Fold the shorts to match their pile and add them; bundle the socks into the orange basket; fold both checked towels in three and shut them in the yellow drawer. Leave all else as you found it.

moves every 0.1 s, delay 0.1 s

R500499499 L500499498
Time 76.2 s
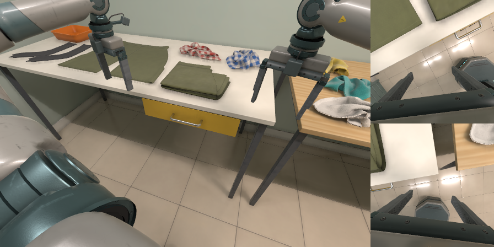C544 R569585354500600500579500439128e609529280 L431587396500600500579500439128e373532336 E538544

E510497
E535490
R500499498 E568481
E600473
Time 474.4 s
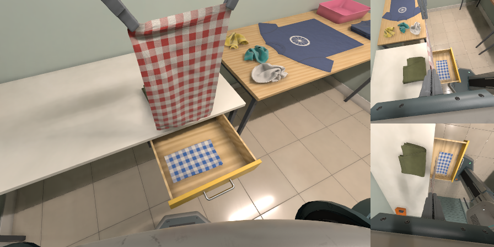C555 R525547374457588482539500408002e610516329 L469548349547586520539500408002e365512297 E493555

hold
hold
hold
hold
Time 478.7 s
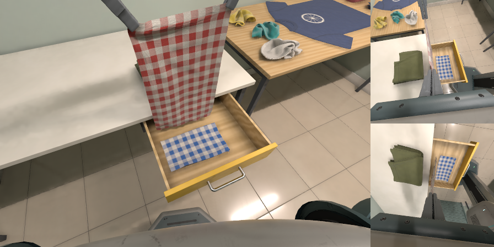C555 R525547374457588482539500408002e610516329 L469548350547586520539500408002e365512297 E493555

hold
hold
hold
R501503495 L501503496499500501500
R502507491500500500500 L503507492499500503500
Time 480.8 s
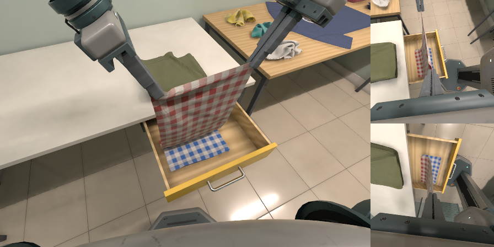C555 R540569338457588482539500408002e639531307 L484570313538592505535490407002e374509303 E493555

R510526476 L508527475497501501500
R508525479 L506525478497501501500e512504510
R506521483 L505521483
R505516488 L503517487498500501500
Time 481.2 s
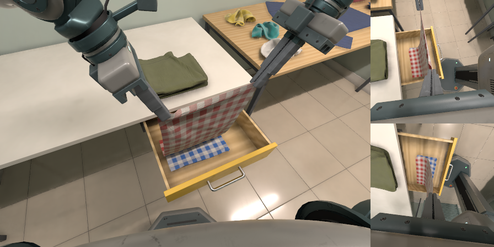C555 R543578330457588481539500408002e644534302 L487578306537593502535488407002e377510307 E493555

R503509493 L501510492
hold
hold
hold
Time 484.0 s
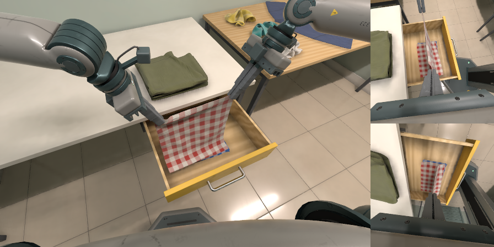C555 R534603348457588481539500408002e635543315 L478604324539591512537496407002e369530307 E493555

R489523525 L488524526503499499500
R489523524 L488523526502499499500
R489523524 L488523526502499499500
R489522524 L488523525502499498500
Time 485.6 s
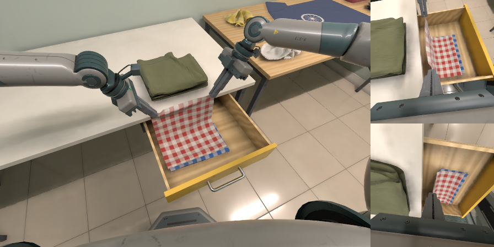C555 R525626371457588482539500408002e619553330 L469626347543589518539500408002e363547304 E493555

hold
R501499500
L501498499
hold
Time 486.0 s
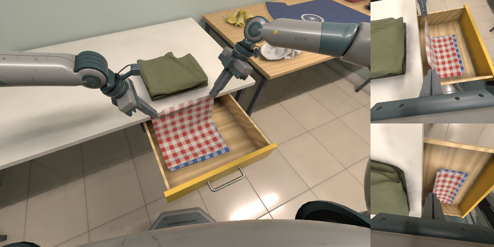C555 R525626371457588482539500408002e619553330 L469626347543589518539500408002e363547304 E493555

hold
hold
hold
R498499504 L497500504
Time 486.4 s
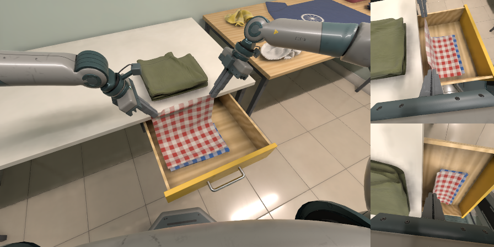C555 R525626371457588482539500408002e619553329 L469626347543589518539500408002e363547304 E493555

R495500508 L495501509
R495504508 L495505510
R496509505 L497511506500499501500
R500517499501500500500 L500518499501499502500
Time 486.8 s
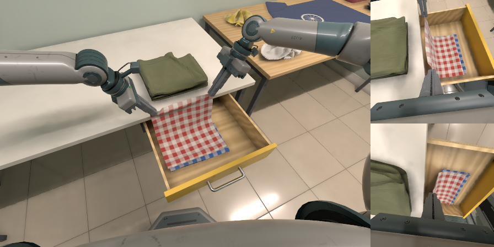C555 R524627374457588481539500408002e617554331 L468628350543589518539500408002e363548305 E493555

R503523493 L503523493501499503500
R506525488503501501500 L505525488501499504500
R507523485503502501500 L506524485502498505500
R508521481504502502500 L507521481502498506500
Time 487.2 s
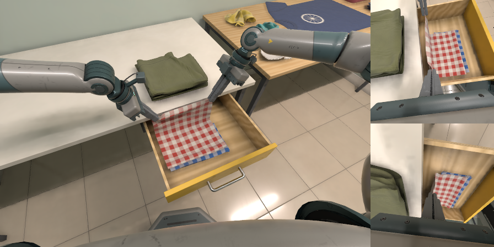C555 R525635371456588484538502408002e620558329 L469636347539590519540502408002e366553307 E493555

R509519479504502502500 L508520478502498507500e515510513
R510518476504502502500 L509518476502498507500e517511514
R510517476503502501500 L509518475502498507500e518514514
R510517475503502501500 L509518475503498507500e518515514
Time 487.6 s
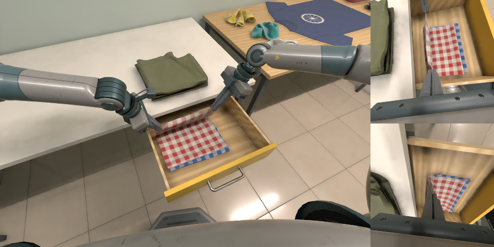C555 R528641364454588488536507407002e625560325 L472642341532592522542507409002e369555310 E493555

R510517476504502501500 L508518476503498507500
R510517478505503501500 L508518477504498507500
R509517479506503502500 L508518478505497507500
R509518479507503502500 L507518479505497508500
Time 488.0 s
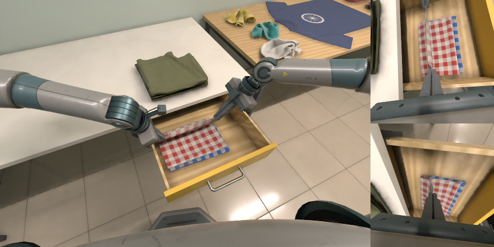C555 R531647357453588494533511406002e631563318 L475648333524593526543514411002e376561315 E493555

R509518479508503501500e517505481 L507518479506497508500
R509518479508504501500e515504482 L507518479506498508500
R509517480507504501500e514506482 L507518478506498508500
R509516481506504501500 L506516480505497507500
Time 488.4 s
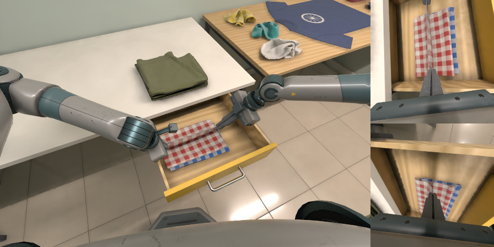C555 R534654349451587503529520407002e637565312 L478655326515593534544524414002e386570320 E493555

R508514482506503501500 L506514481505497507500
R507511485505503501500 L504511485504498506500
R505508489504502501500 L502509488503499505500
R503504494 L500505493
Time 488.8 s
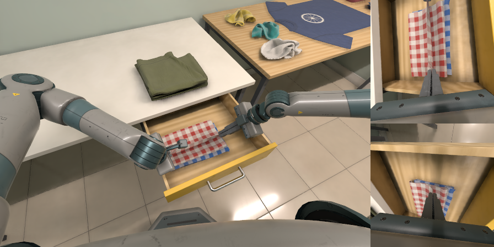C555 R537659343449585511525527407002e642568304 L480660320507592540544533416002e399580324 E493555

hold
R501500500501500499500
hold
hold
R502500498501501498500 L499501496500499502500
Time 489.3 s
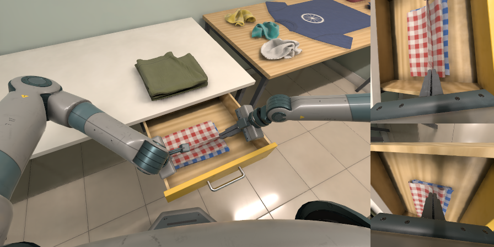C555 R537660342449585512525528407002e643569303 L481661319506591540544533417002e400581324 E493555

R502502496502501497500 L499502494501499503500
R503503494503501497500 L499504492502499503500
R504504494503501497500 L499504492502499503500
L499503493
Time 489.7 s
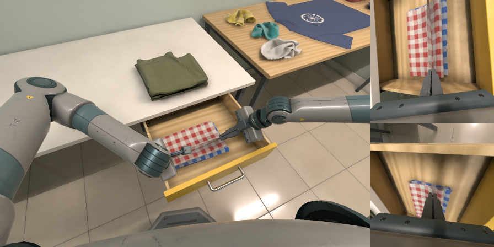C555 R538661341451586514525529408002e643570302 L481662317504591542544536418002e404583324 E493555

R502501498501501498500
hold
hold
hold
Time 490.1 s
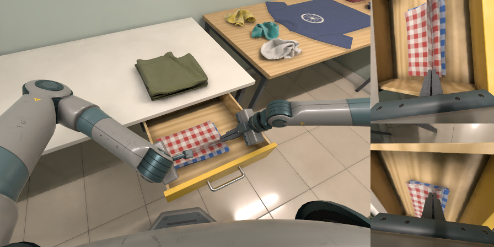C555 R538661340452586515525530408002e643570302 L481662316503590542544537418002e405584324 E493555

R499499499501500500500 L499499499500500500500
hold
L499499499
hold
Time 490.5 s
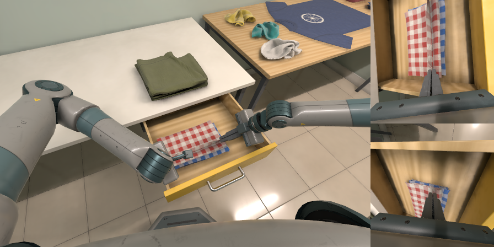C555 R538661340451586515525530408002e644570302 L482662316504590543544537418002e405585324 E493555

hold
R499499499 L499499499
hold
hold
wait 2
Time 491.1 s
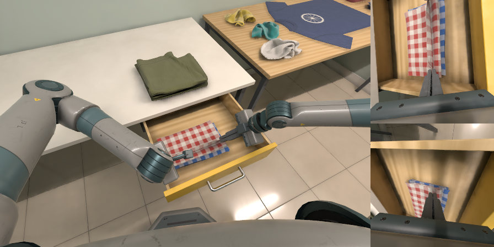C555 R537661339451586515525530408002e643571302 L482662316504590542544537418002e405585324 E493555

R500499499500500500513 L499500499500500500513
hold
hold
hold
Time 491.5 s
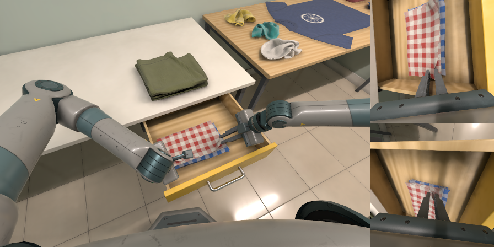C555 R537661339451586515525530408015e644570302 L481662316503591542544537418015e405585324 E493555

R501499499500500499505 L500499498500500500505
R504500497498499498500 L500499495498500501500
R507500494497499496504 L501499491496501501504
R508500491496498496500 L503500489495501501500
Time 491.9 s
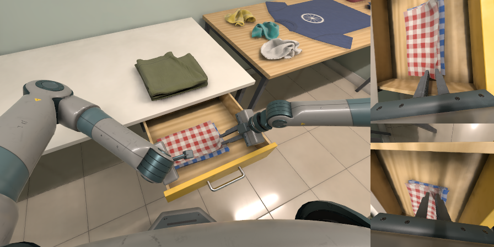C555 R539662339453587513526528408024e644570302 L482662315503591541544535417024e406585325 E493555

R507499488496498495500 L504500487494501501500
R506499487495498495500 L505499486494501500500
R506499485495498495500 L505498485494501500500
R506499484495497495500 L505499483494501499500
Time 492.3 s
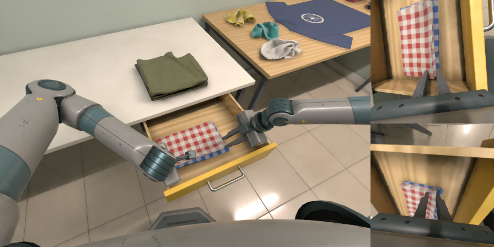C555 R541662335458590507530521407024e643569303 L483662311503594534542530414024e407585325 E493555

R506499484496497495503 L506499483494501499503
R506498485496497495500 L506498485494501499500
R504496488496498495500 L505496488494501500500
R503492491496498494500 L504492491494501500500
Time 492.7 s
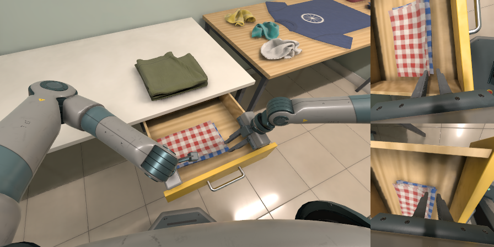C555 R544662330462593502533516407027e643568303 L485662306504596528542524412027e408586325 E493555

R501487493496498494503 L503487494494501500503e500485505
R501480494496498493500 L502480495494501500500
R501475496497498494500 L501475496494501500500
R501471497498499494500e494483511 L500472496494501501500
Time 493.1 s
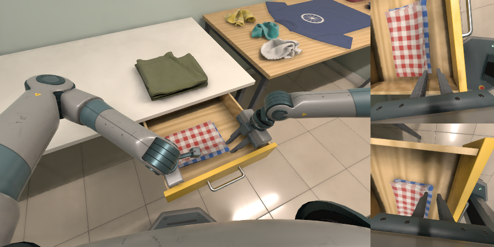C555 R544656328470595496537508407030e641565306 L487656304504598520540517410030e409580327 E493555

R501469499499499494500 L499469498495500501500
R500466500499499494500 L499467499495500501500
R500464501499499494500 L499464501496500501500
R500461502499499494500 L499461501496501501500
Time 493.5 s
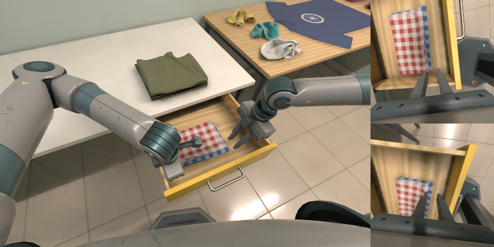C555 R545645328477597495538504408030e640558310 L487645304503599514540512409030e408571329 E493555

R500458503499499494503 L498458502496501502503
R500455504499499494500 L498454502495500502500
R499458504499500495500 L498458503496500501500
R499472503e493482508 L499472501e495480501
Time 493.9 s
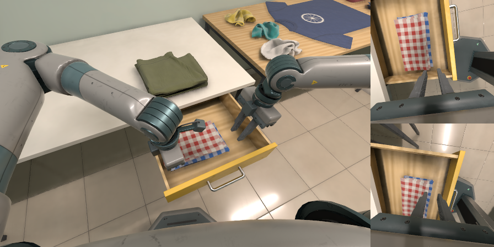C555 R545632330483598494539501408033e638553312 L486632305501600509539508408033e408562330 E493555

R499487501500500498500e496490505 Le498488500
L499497499
R500499499
hold
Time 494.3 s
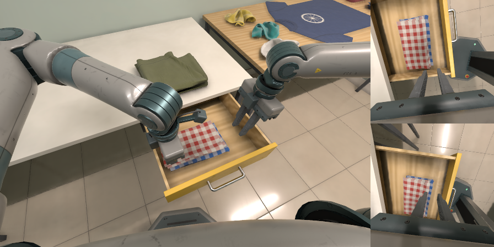C555 R545627330485599494539500408033e637548314 L486627305501600508539507408033e407555330 E493555

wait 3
R499499499
R498499499 L499500499
hold
L498500500
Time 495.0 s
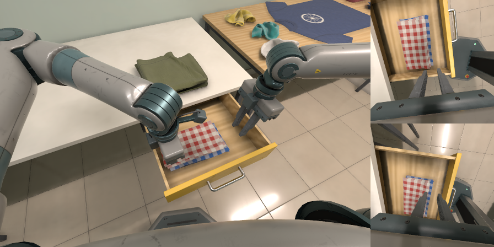C555 R545627330485599494539500408033e636549314 L486627305501600508539507408033e407555330 E493555

hold
hold
hold
R505496502 L505499495499500500497
R511493505500500499504 L512499490499500501500
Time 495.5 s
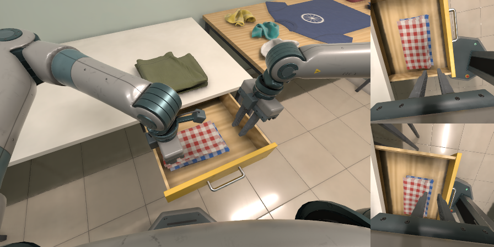C555 R545627330485599494539500408033e636549314 L486627305501600508539507408033e406555330 E493555

R520488509 L522499484499500501493
R527484512501500498505 L529498480499500501488
R533480515501500497500 L535498476498500501500
R536478517501500497503 L539498474498500501494
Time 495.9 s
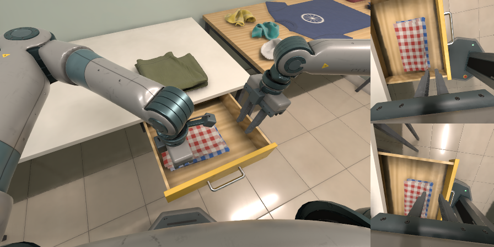C555 R552623334486599494539500408042e641547308 L494627300500600506539506408018e420556333 E493555

R537477518501500497500 L541499474498500501500
R538477519502500497505 L542500475498500501497
R538477519502500496500e512491482 L544502475497500500500
R538476520502500496505 L546505475
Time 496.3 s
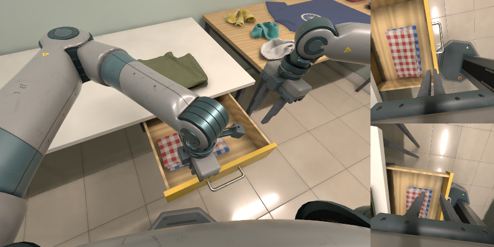C555 R565616340489599496539500408050e646545300 L508627292498600504539504408008e441557335 E493555

R537476521501500496500 L549510475498500499500
R537477520501500496505 L549515476499500499492
R536478520502500496500 L544520479498500499500
R533480518502500496503 L536523484
